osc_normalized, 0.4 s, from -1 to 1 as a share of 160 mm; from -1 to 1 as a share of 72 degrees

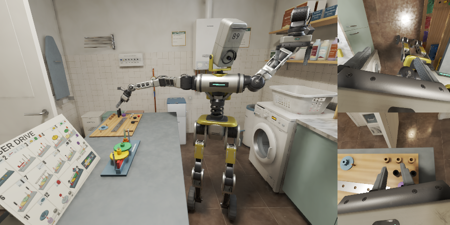R 15 -855 117, 35 -58 -73, -86 -52 0, 33. L 229 332 466, 0 0 -100, 0 -100 0, 110. Base. Camera 1208 17 507, -90 -30 -32, -30 95 -3

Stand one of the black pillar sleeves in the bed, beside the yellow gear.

[-0.001, 0.002, -0.237, 0.000, 0.000, 0.000, 0.41, 0.000, 0.000, 0.000, 0.000, 0.000, 0.000, -1.00, 0.000, 0.000, 0.000]
